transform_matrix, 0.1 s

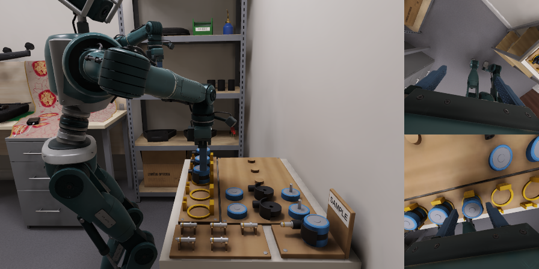R 317 -364 71, 0 1 -100, -42 -91 -1, 64. L 331 217 301, 0 0 -100, 0 -100 0, 110. Base. Camera 11 -1088 387, 37 89 -28, 92 -39 -2
right matrix: 0.908 -0.419 -0.003 0.317 -0.419 -0.908 0.007 -0.364 -0.006 -0.005 -1.000 0.071; gripper: 0.064
left matrix: 1.000 0.001 -0.001 0.331 0.001 -1.000 0.000 0.217 -0.001 0.000 -1.000 0.301; gripper: 0.110
base: 0.000 0.000 0.000

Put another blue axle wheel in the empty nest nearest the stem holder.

right matrix: 0.908 -0.419 -0.004 0.317 -0.419 -0.908 0.008 -0.364 -0.007 -0.005 -1.000 0.082
left matrix: 1.000 0.000 -0.001 0.331 0.000 -1.000 0.000 0.217 -0.001 0.000 -1.000 0.301
